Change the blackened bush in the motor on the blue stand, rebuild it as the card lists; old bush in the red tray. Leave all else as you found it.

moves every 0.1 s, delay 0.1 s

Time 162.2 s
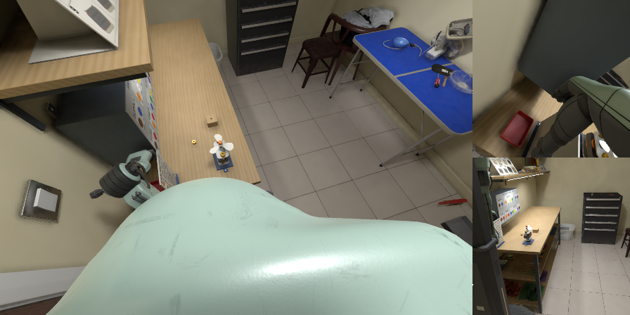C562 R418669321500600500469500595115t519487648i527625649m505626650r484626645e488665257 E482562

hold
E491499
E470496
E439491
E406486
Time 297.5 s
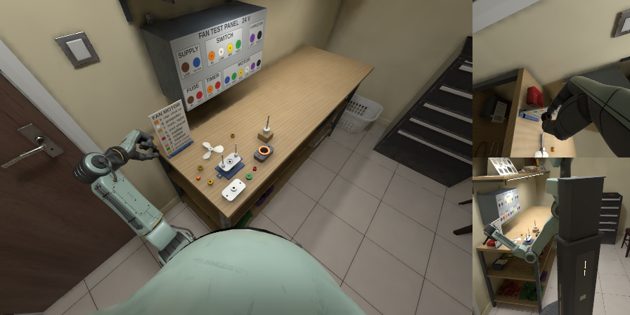C552 R420644372548578540465475590007t520537649i521574650m508553579r487550570e463653280 E505552

hold
R500500500e498504502
Re498504502
R500501500
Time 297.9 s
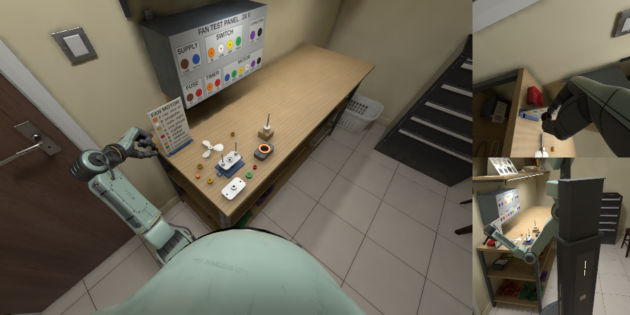C552 R420641372548578540465475590007t520537649i521574650m508553579r487550570e462652281 E505552

hold
hold
R492503507500502500500
R483505515500505500500
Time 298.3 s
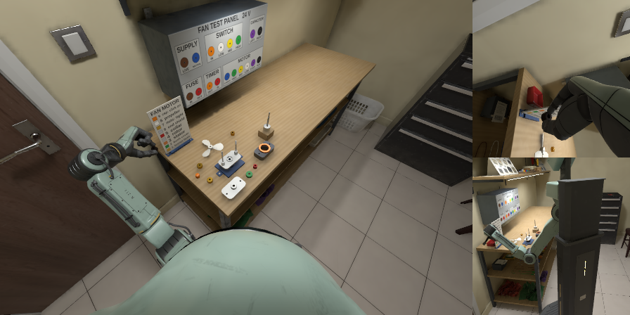C552 R419641373548578539466475591007t520537649i521574650m508553579r487550570e460651282 E505552

R478506524500507501500t501505499m500500501
R477507530499509502500t501506498i500494498
R482507535499510503500t501507498i500493498m500501499r500501499
R491506538499510504500t501508498i501492498m500501498r500501498
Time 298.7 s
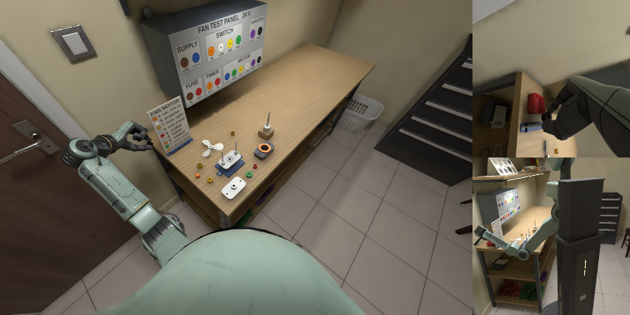C552 R410644385552580531479476595007t520538648i521574650m508553579r487550570e451640291 E505552

R497507539498511506500t501510498i501490497m500501497
R505509540498512506500t501511498
R513510541498512506500t501511497r500500499
R518510539497512507500m500500499
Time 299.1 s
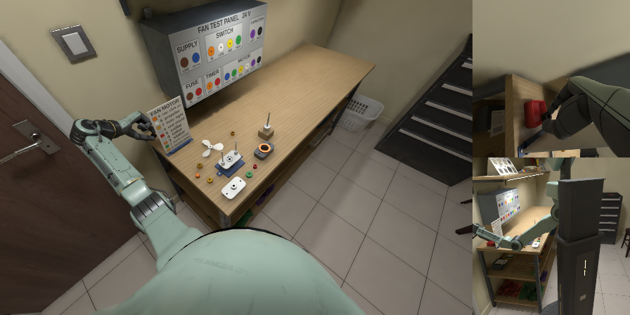C552 R411648402550584519499479598007t520538649i521573650m508554576r487551568e447626304 E505552

R522511535497511506500
R523511530497510505500
R520509524498508505500
R514506517499506504500
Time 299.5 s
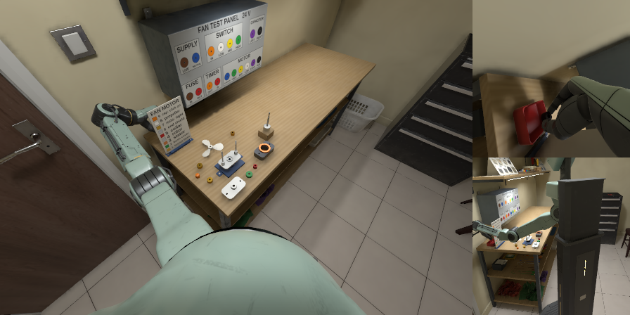C552 R420653415546589507516484597007t520538648i521574650m508554576r487551568e448614316 E505552

R507503508
R502500502500500500500
Rt501507498i501493498
Rt500504499i500496499
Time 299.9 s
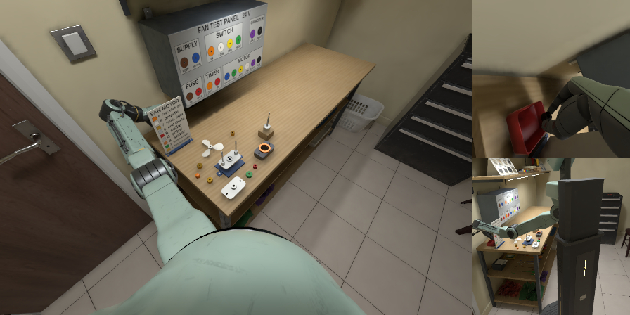C552 R421654417545589505518485597007t520538648i521574650m508554576r487551568e449611318 E505552

R501504500m500500502r500500501
R502512499m500499503r500500502
R503519499i501495499r500499502
R502521500501500500500
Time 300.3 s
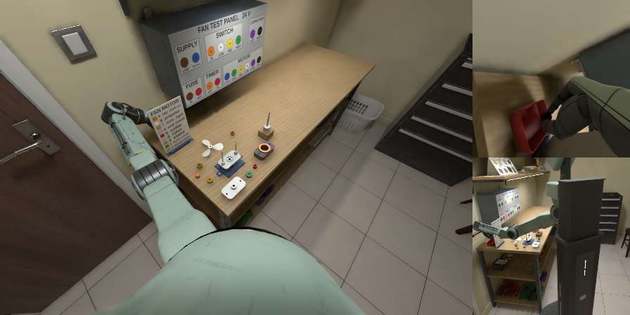C552 R422658417545589505518485597007t520538648i521574650m509553578r487551569e449613317 E505552

R500519500
R500513500
R500506500
R500502500
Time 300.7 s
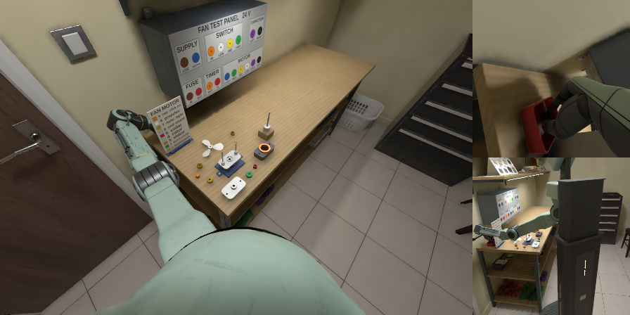C552 R422664417545589506518484597007t520538648i521574650m509553579r487550570e449613317 E505552

hold
hold
Rt500503499i500496499m500500501r500500501
R500500499500499500500t500501500i500498500
Rt500499500i500501500m500500499r500500499
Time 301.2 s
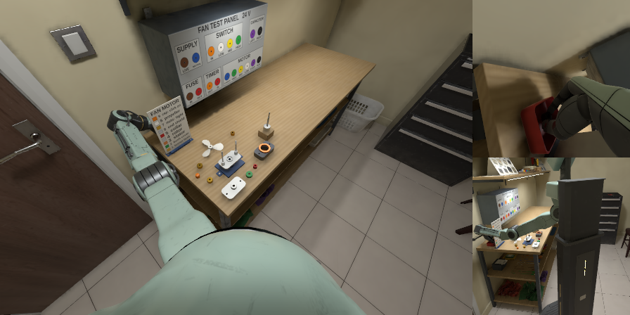C552 R422665417545589506518484597008t520537648i521575650m509553579r487550571e450614317 E505552

Rm500500499r500500499
Rt500499500i500501500
Ri500501500
Rt500497500i499503500m500500501r500500501
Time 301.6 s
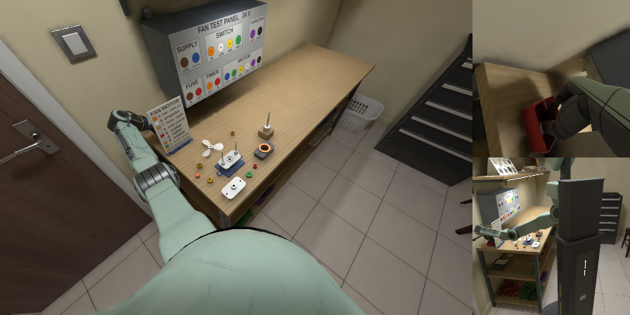C552 R422665417545589506517484597009t520536649i521576650m509553578r487550570e450614317 E505552

R501498500t500496500i499505500m500500502r500499505
R501489500m500497505r500499507
R499479498t500498500m499499508r500499507
R491475489500498498500r500499505
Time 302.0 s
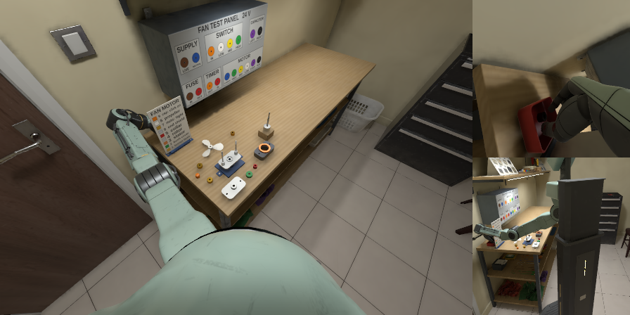C552 R422660417545589506517484597014t520532649i520581651m508551584r487549576e450615316 E505552

R483476477500495495500m500502504
R477478467500492493500m500501503
R475480460500491491500r500500501
R478483455501490490500
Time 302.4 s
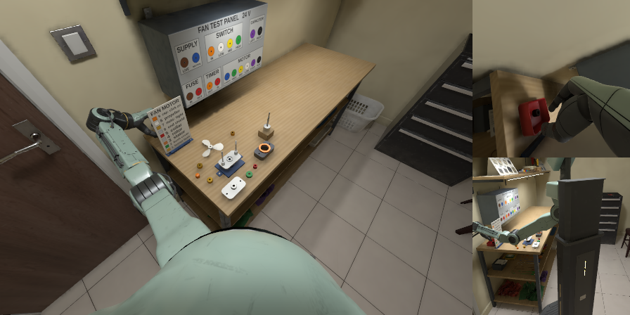C552 R413650404552585512505483598015t520532649i520581651m508552589r487548579e446622307 E505552

R482485452502490491500m500500501
R490489453503490491500
R498493456504489491500
R504497464503491493500
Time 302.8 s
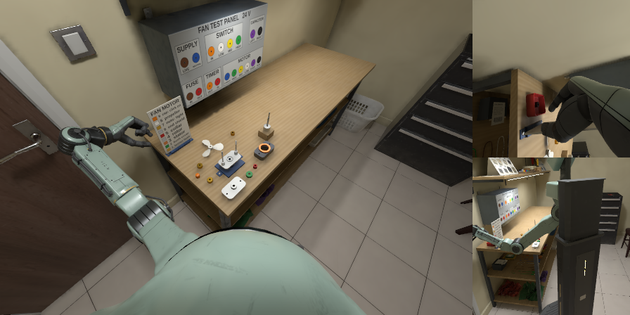C552 R409644384559576526486478596015t520532649i520581651m508552589r487548580e447636292 E505552

R507500476502495495500
R506501488501498497500
hold
hold
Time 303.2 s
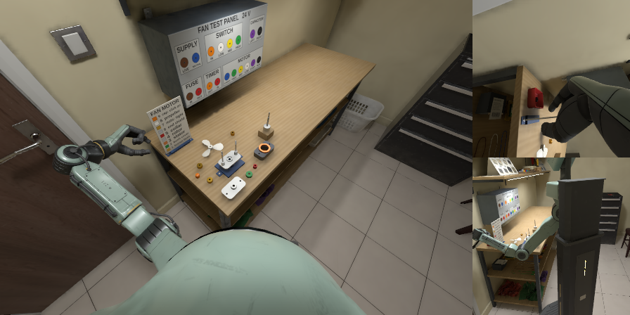C552 R411644377561573531480476595015t520532649i520581651m508552589r487548580e450642286 E505552

R500500501500500500500
hold
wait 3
Re501498499
Re501496499
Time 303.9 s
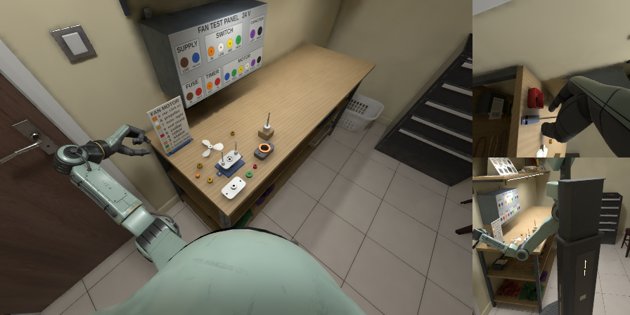C552 R411644377561573531480476595015t520532649i520581651m508552589r487548580e450642286 E505552

R500501500e502494498
Re502494498
Re503493498
Re503492498
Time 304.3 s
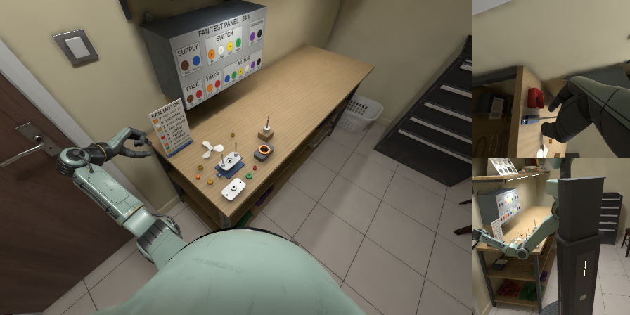C552 R411648377561573531480477595015t520532649i520581651m508552589r487548580e451642285 E505552

Re503490497
Re504489497
Re504488497
Re504488497
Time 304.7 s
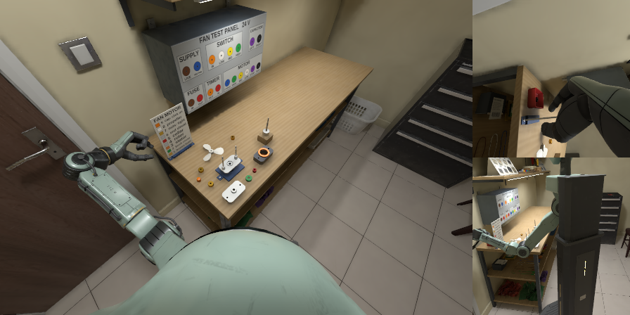C552 R411654377561573531480476595015t520532649i520581651m508552589r487548580e453644284 E505552

Re504486497
Re504485497
Re504484497
R500501499e504484497
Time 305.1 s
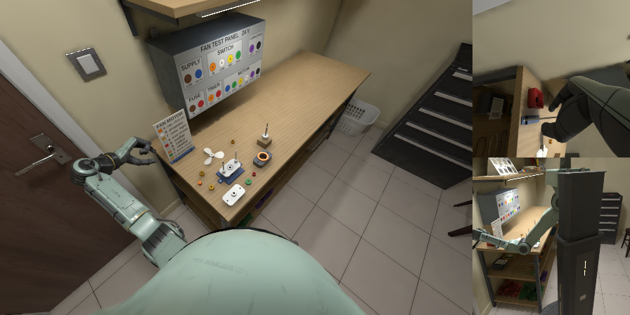C552 R411662377561573531480476595015t520532649i520581651m508552589r487548580e454645283 E505552

Re503483497
Re503483498
Re503483498
Re503483498
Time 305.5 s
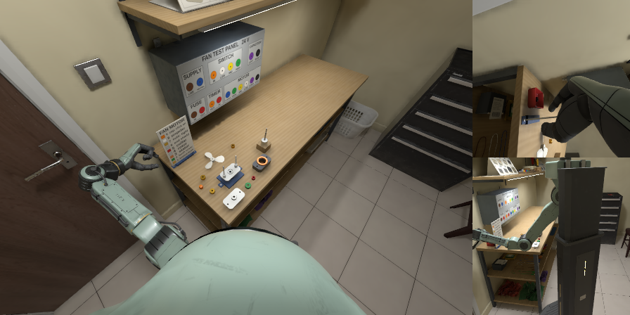C552 R411671377561573531480476595015t520532649i520581651m508552589r487548580e456647282 E505552

Re502482499
Re502481499
Re502480499
Re501480499
